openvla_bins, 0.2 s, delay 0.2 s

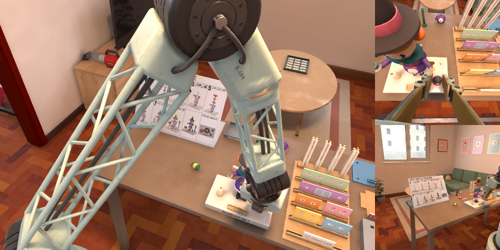R 259 273 1017, 19 42 89, 88 34 -35, 33. Camera 956, 3 -75 -66

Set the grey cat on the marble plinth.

127 132 131 128 128 128 40
